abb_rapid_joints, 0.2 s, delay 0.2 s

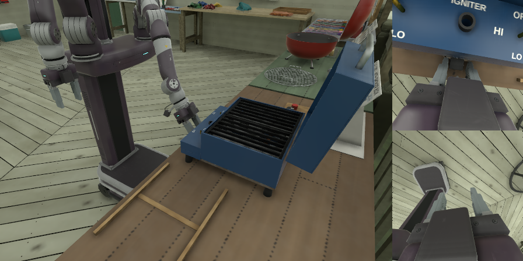R joints 57 9 20 133 1 19 -57, 199 -398 216, 0 1 -100, 0 -100 -1, 60. L joints -39 65 30 52 -79 21 111, 564 -111 37, 58 -1 -81, -1 -100 0, 44. Torso joints 722. Base. Camera 976 -799 594, -43 71 -56, 85 52 0
T_ROB_R: MoveAbsJ [56.5,8.8,19.7,132.7,0.6,19.2,-56.9], vmax, fine, tool0;
T_ROB_R: g_MoveTo 60.5;
T_ROB_L: MoveAbsJ [-38.5,64.6,30.2,51.6,-79.1,21.4,110.8], vmax, fine, tool0;
T_ROB_L: g_MoveTo 44.0;
Set_torso [722.2];
Set_base [0.0,0.0,0.0];

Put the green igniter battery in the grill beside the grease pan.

T_ROB_L: MoveAbsJ [-38.6,63.1,30.8,52.4,-79.3,21.4,111.0], vmax, fine, tool0;
Set_base [-0.2,0.0,0.0];
